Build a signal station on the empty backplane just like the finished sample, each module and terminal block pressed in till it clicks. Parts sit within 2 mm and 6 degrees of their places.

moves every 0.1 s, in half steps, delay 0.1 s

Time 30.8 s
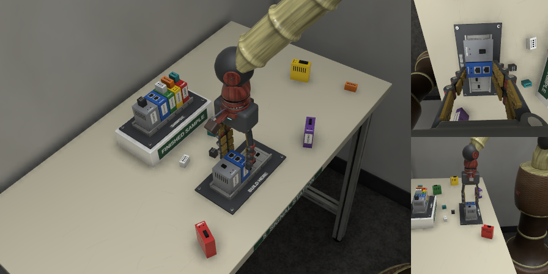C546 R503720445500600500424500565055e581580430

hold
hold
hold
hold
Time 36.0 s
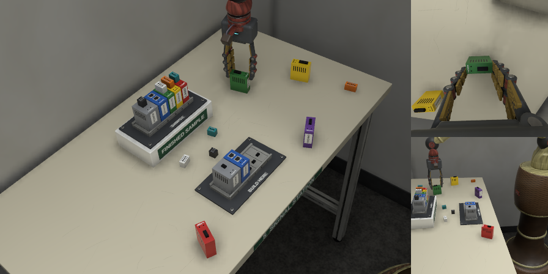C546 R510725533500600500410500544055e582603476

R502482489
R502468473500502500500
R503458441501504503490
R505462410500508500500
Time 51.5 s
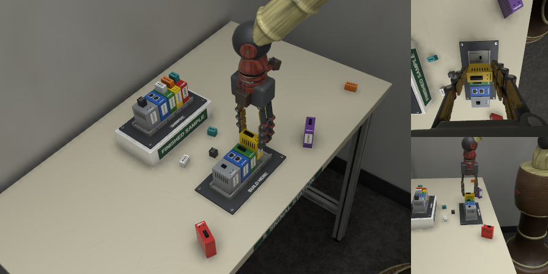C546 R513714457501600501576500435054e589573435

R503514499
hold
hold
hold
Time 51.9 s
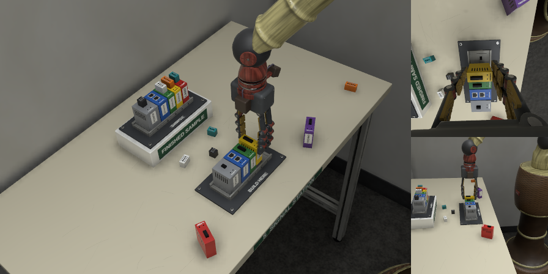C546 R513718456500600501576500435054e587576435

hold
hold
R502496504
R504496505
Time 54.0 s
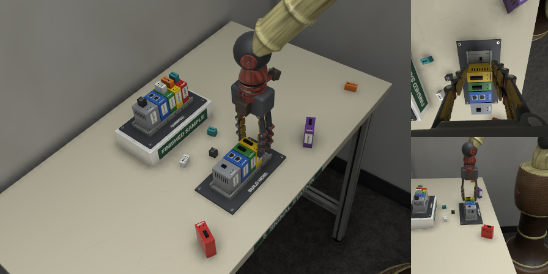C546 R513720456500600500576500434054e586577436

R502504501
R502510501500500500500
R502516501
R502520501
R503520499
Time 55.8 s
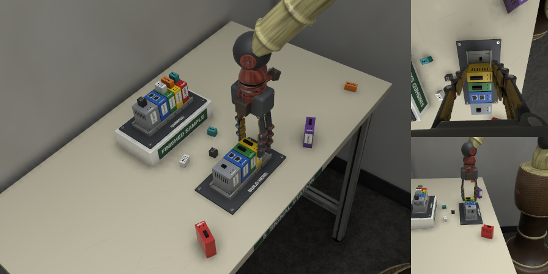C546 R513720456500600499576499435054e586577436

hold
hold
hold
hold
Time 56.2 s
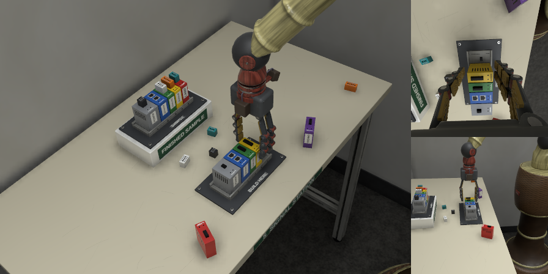C546 R513721456500600499576499435068e586578436

hold
hold
R502478501
R502458497
R494446482500502500500
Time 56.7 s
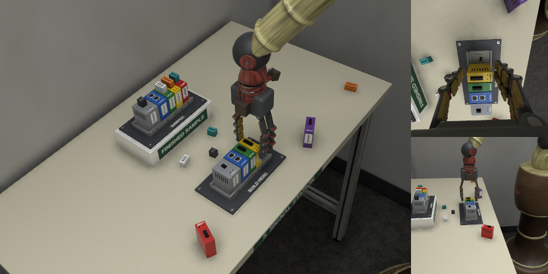C546 R513720456501600499576499435068e586577436

R484450460500506500511
R468462434500512500500
R456474410500518500500
R451484400500520500500
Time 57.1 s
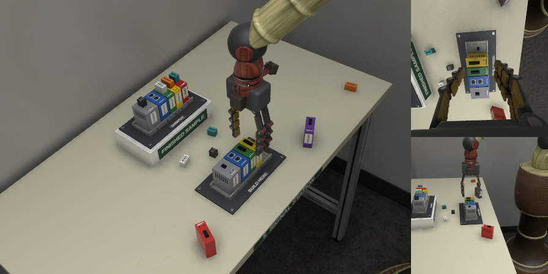C546 R509710449500600499573499431068e588573431

R452488398500522500500
R451492400499522502500
R453496399497522501500
R453496399499522502500
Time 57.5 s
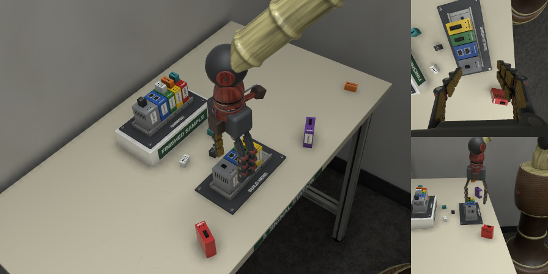C546 R498709428501600500561500421079e583576421

R452498401499522502500
R454502402499522502500
R455504408499520502500
R461506421499516502500
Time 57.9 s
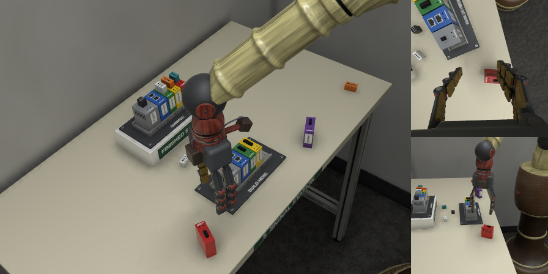C546 R488709408501600500548500412079e576582411

R472508439497510501500
R483512459
R490510478
R499508490499500502500
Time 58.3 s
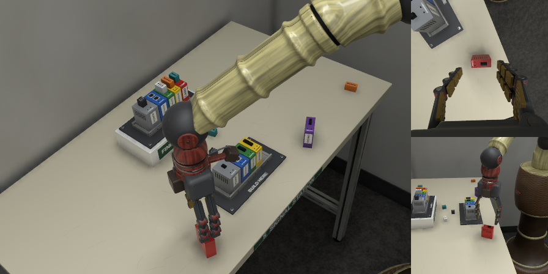C546 R480712394501600500541500409079e571588405

hold
hold
hold
R502512501
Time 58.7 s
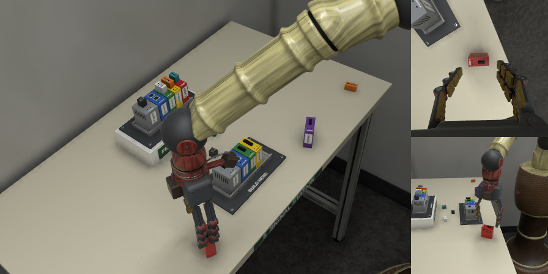C546 R480713393500600500541500409079e571589404

R501530503
R503542502
R503538502
R504528500
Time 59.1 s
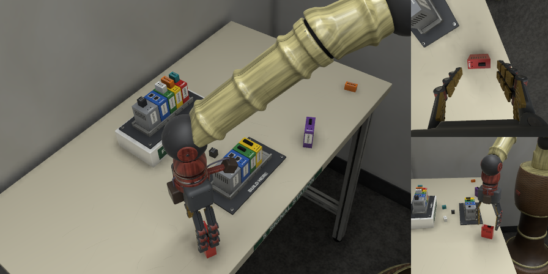C546 R480719393500600500541500409079e569593404

R504518500500500500467
R502510501
R502506501
hold
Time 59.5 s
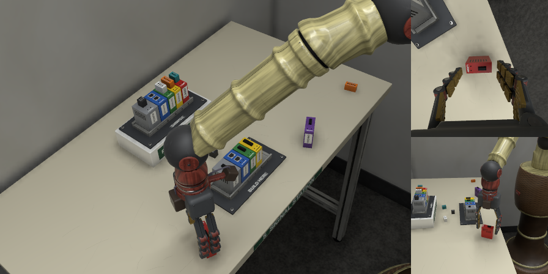C546 R480724393501600500541500409079e567596404

hold
hold
hold
hold
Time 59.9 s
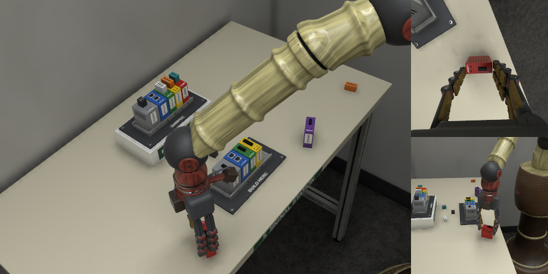C546 R480725393501600500541500409057e567596404

hold
hold
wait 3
R504494500
hold
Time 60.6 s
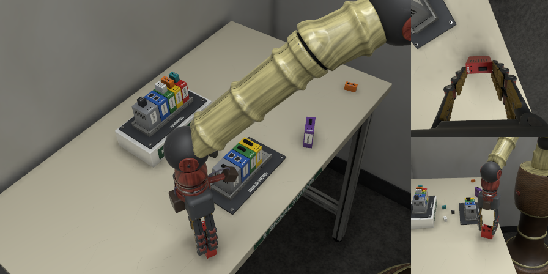C546 R480725393501600500541500409054e567596404

hold
hold
R503474502500502500500
R508450507499508502500
R514426523501526503500
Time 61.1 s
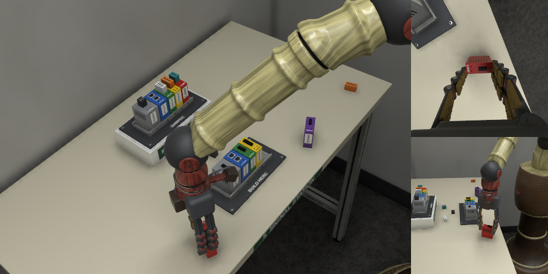C546 R480724393501600500540500408054e568595404

R527422540500546500500
R532428552500562500500
R533442557499570497500
R536456561499572497500
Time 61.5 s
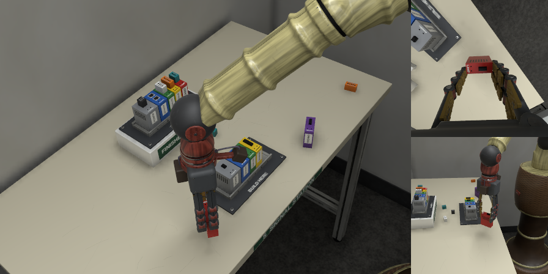C546 R484709400499600500512500401054e575584408

R536462564499574497500
R538466565500574500500
R540468566500574500500
R541470567500572500500
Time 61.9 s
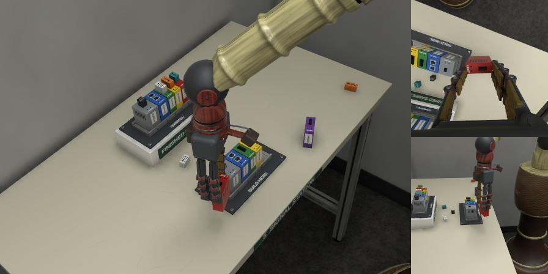C546 R491702413500600499461499408054e582576414

R541474567501572498500
R540476569501572498500
R540480569500574500500
R542482570500574500500
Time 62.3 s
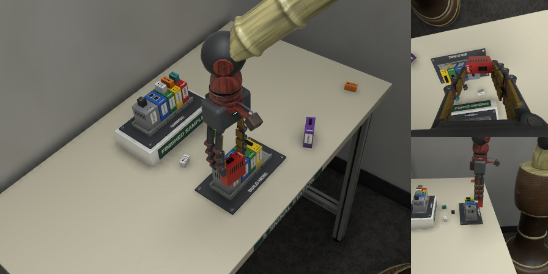C546 R499697426500600500420500439054e588570420

R542482570500572500500
R542484570500572500500
R539488570500574500500
R541496571500574500500
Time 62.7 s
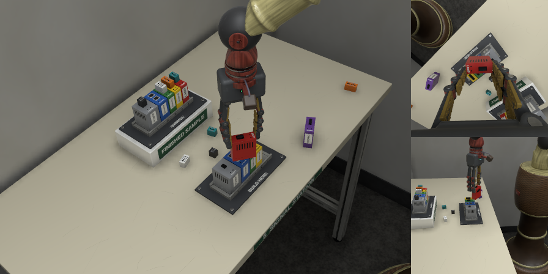C546 R507694440499600500401499487054e595566426

R541502571500572500500
R540514569500572500500
R536526564500570500500
R528554550501556498500
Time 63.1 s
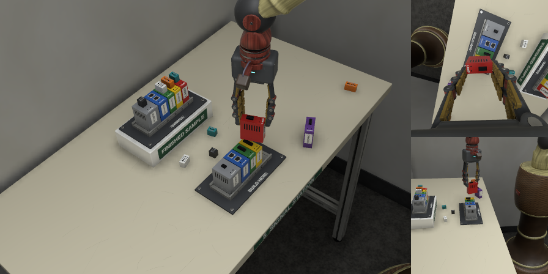C546 R515695455499600500408499539054e599564432

R517574534500540500500
R506580513500522500500
R498570499
R498550492
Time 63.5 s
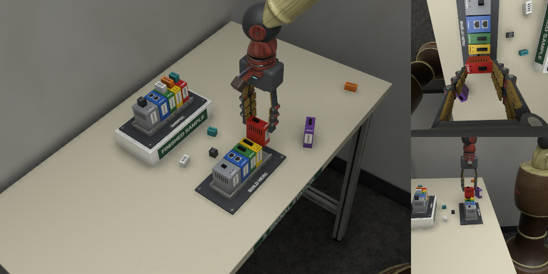C546 R518709462500600499425500566054e594570437

R501532494
R501512498
hold
hold
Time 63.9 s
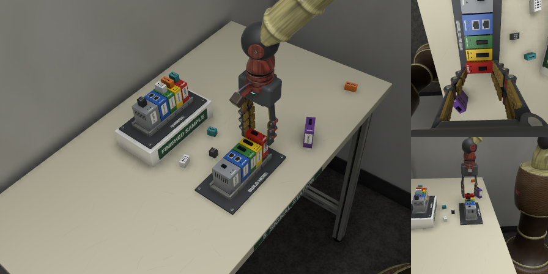C546 R518717461500600500425500566054e590574437

hold
R502498501
R502500501
R503502502
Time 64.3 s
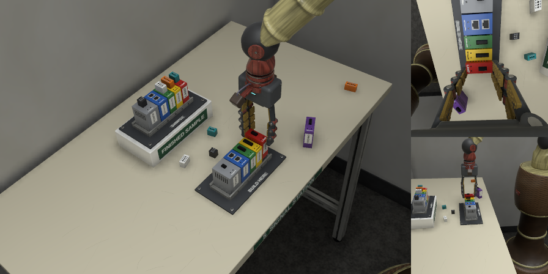C546 R517718461500600500425500566054e590574438

R503504502
R504504500
R503504499
R503504499
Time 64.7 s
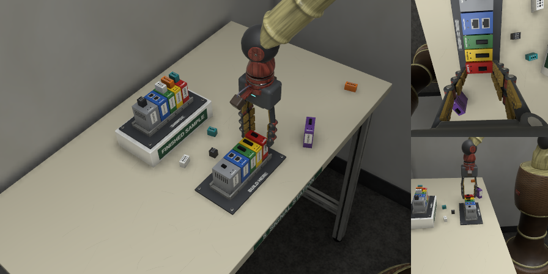C546 R518719461500600500425500566054e589575438

R502504501
hold
hold
hold
R503504499
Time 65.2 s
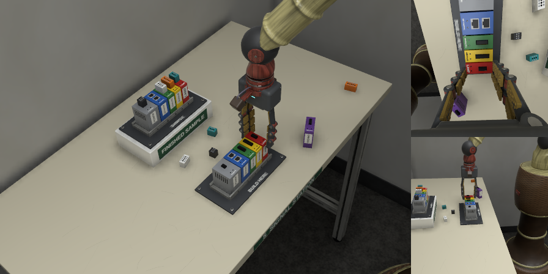C546 R517720461500600500425500566054e589576438

R503508499
R503514499
R503518499
R503520499
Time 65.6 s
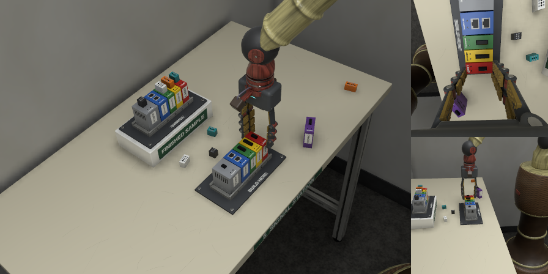C546 R517720461499600500425500566055e588576438

hold
hold
R503510499
R504502500
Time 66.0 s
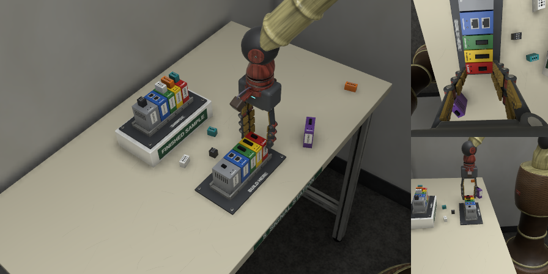C546 R517721461499600499425500566054e588577438

R504498500
R503494499
R503492499
hold
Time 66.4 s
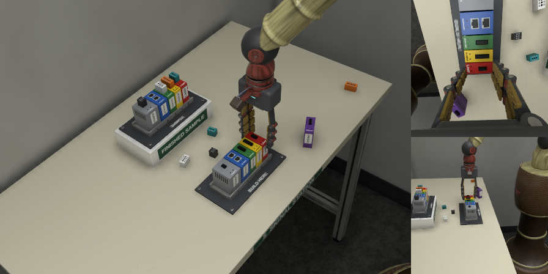C546 R517721461500600500425500566054e589576438

hold
R503496499
R503498499500500500514
hold
hold
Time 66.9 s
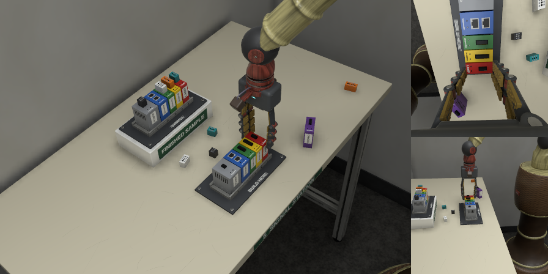C546 R517721461499600500425500566054e589576438

hold
R503498502
hold
hold
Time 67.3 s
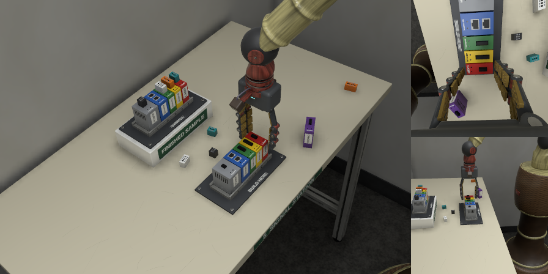C546 R517721461500600500425500566069e589576438

hold
R504478500
R500456500500500500470
R485438502
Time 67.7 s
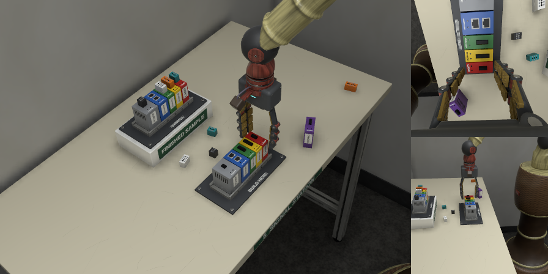C546 R517719461500600500425500566069e589576438

R467438504500498500500
R435450507500494500500
R411468507500492500500
R403490509500492500500
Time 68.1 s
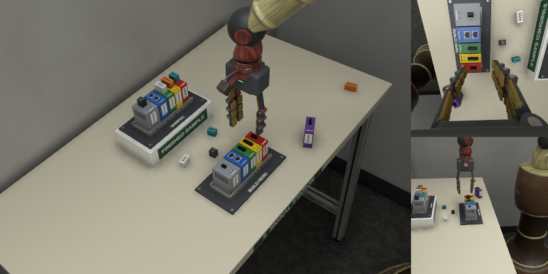C546 R508708462499600500423500564053e590573437

R411510507500494500500
R433534506500494500500
R450554505502494501500
R475564503501494503500
